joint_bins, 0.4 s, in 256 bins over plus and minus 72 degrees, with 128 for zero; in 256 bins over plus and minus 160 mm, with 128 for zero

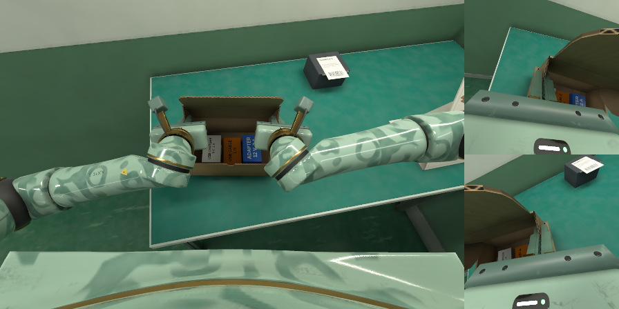R joints 71 32 -105 126 39 -118 147, 460 -109 163, 85 -5 -52, -8 -100 -5, 2. L joints 41 33 -74 126 22 -112 117, 460 115 164, 86 4 -51, 8 -100 4, 2. Torso joints 375. Base. Camera 120 0 594, 49 0 -87, 0 -100 0

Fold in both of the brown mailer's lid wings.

107 125 122 118 85 119 137 0 121 130 107 118 78 137 147 0 127 128 128 128
